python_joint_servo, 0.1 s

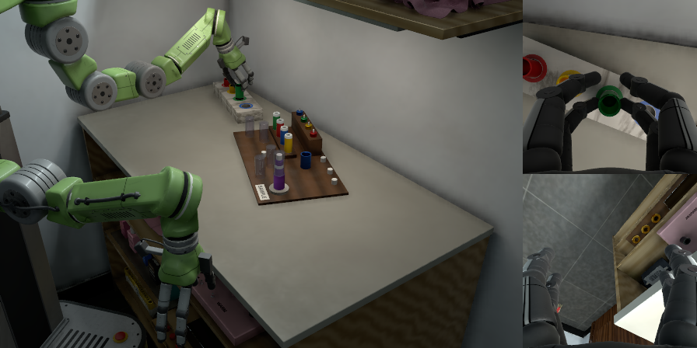R joints 4 9 71 28 127 138 33, 580 -235 840, 0 0 -100, 0 100 0, 126, tips 18 -74 147, 18 74 147, -18 74 147, -18 -74 147. L joints 65 23 47 46 146 112 -133, 365 763 893, 23 36 -91, 84 -54 0, 21, tips 18 19 147, 18 -18 147, -18 -20 147, -18 20 147. Torso joints 606. Base. Camera 920 -890 1556, -25 83 -51, 96 28 -1
right.servo_j([0.078, 0.160, 1.237, 0.488, 2.224, 2.411, 0.576])
right.gripper.move(0.126)
right.move_thumb(0.018, -0.074, 0.147)
right.move_index(0.018, 0.074, 0.147)
right.move_middle(-0.018, 0.074, 0.147)
right.move_ring(-0.018, -0.074, 0.147)
left.servo_j([1.127, 0.408, 0.827, 0.807, 2.552, 1.961, -2.329])
left.gripper.move(0.021)
left.move_thumb(0.018, 0.019, 0.147)
left.move_index(0.018, -0.018, 0.147)
left.move_middle(-0.018, -0.020, 0.147)
left.move_ring(-0.018, 0.020, 0.147)
torso.move(0.606)
base.move(0.000, 0.000, 0.000)

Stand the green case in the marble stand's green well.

left.servo_j([1.127, 0.397, 0.813, 0.814, 2.565, 1.935, -2.316])
left.move_index(0.018, -0.018, 0.146)
left.move_middle(-0.018, -0.004, 0.141)
left.move_ring(-0.018, 0.003, 0.141)
base.move(0.000, 0.000, -0.001)
